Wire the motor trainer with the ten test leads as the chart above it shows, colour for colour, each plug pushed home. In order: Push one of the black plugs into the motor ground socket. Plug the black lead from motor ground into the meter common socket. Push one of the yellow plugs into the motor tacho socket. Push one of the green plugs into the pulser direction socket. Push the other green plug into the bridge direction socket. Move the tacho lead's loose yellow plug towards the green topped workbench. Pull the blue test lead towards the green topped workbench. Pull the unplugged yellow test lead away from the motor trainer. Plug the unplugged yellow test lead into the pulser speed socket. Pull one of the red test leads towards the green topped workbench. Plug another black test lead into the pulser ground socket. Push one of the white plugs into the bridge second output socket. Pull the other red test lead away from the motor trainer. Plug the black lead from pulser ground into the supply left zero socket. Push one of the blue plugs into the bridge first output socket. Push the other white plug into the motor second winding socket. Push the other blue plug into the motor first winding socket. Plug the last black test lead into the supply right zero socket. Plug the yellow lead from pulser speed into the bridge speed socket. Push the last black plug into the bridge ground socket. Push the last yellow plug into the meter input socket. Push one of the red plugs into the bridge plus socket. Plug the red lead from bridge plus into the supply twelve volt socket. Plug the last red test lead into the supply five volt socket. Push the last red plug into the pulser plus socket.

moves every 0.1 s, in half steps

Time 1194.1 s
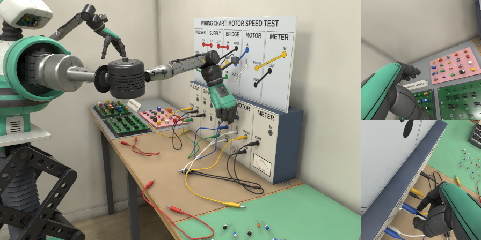C519 R540587507506591541546534418005t514533624i515562626m507543568r490541561l478540555e463539450 L417542621500600500430500428096t515512623i521394624m504394625r487393622l472396602e328532628

Rt501504501i501494500
Ri501494500
Rt501504500i501494500
Rt500506500i501494500
Rt500506500i500498500
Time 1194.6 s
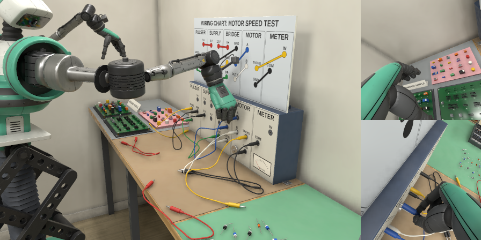C519 R540587507506591541546534418000t515537625i516556627m507543574r490540566l479539560e463539450 L417542621500600500430500428096t515512623i521394624m504394625r487393622l472396602e328532628

Rt501510497i502489496m500500499r500500499l500500499
Rt502524490i504474489m500500497r500500497l500500497
Rt503533485i506467484l501500497
Rt504533485m500500497r500500497
R501498503m500500497r500500497l501501498
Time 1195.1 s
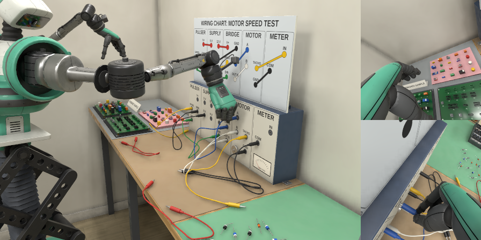C519 R540587506506591541545534418000t515539625i517553626m507543571r490540562l479539557e463539450 L417542620500600500430500428096t515512623i521394624m504394625r487393622l472396602e328532628

R504496505m500500497l501500498
R508496507m500500497r500500497l500500498
R511496509t504532485m500500497r500500497l500500498
R514496511
R518494513m500500497r499501498l500501498
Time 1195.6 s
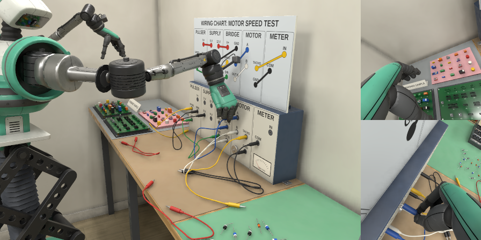C519 R541586507506591541545534417000t513539625i516554626m507543566r491540558l479540553e464540452 L417542620500600500430501428096t515512623i521394624m504394625r487393622l472396602e328532628

R519494516
R518496517
R514494515m500501498r500501499l500501499
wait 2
R512494514m500501499r500502499l500501499
hold
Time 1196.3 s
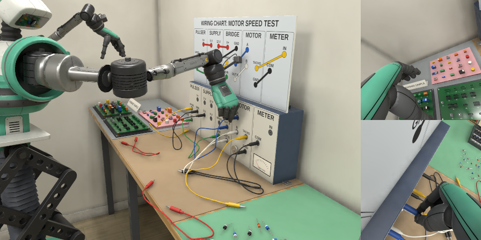C519 R542586508506591540544534417000t513540625i516554626m507545563r490542557l478542551e464540454 L417542620500600500430501428096t515512623i521394624m504394625r487393622l472396602e328532628

Rt506530486i506469484
R507494509t505520491i504478490m500499503r500499502l500499501
R500494504t503500498i501498498m500498507r500499504l501498505
R496496500t502486500i499513499m500500508r500497507
R493496496t502483500i499514498m500500505r500499508
R491492492t501484501i499514499r500499505l500500502
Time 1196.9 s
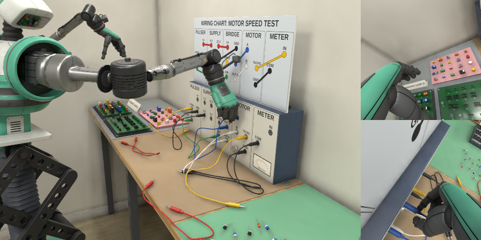C519 R541586508506591541546534418008t515531624i515564625m507544570r490540563l479540556e464540452 L418542621500600500430500428096t515512623i521394624m504394625r487393622l472396602e328532628

R488488488t500493500i499506499m500500502l500500502
R487480483t500499500i500501500r500500501
R482476483i500498500m500500502l500500502
R462486486m500500502
R441502490500498500500
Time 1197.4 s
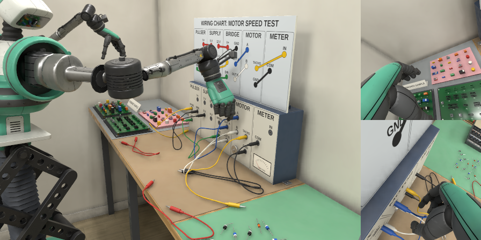C519 R538582505507591542546534418017t515525624i515570625m507544572r490540566l478540558e461538446 L417542621500600500430500428096t515512623i521394624m504394625r487393622l472396602e328532628

R432512490499492502500l500499501
R436514490497484501500
R454512491496472500500
R469512493493460500500l501500500
R479512492493452500500
